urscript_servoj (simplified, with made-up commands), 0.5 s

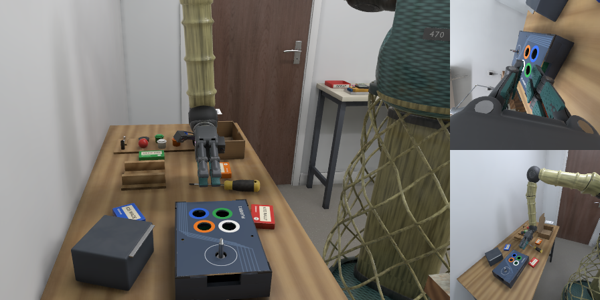R joints 109 30 -10 110 103 -71 86, 658 -328 110, 64 69 -34, -23 -25 -94, 19. Torso joints 810. Base. Camera 1232 181 495, -72 -58 -38, -64 77 3
servoj([1.9053, 0.5205, -0.1672, 1.9235, 1.7933, -1.2326, 1.5003])
rq_move(212)
set_torso([0.810])
set_base([0.000, 0.000, 0.0000])

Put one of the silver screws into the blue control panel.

servoj([1.9032, 0.5352, -0.1486, 1.9191, 1.7470, -1.2291, 1.4793])
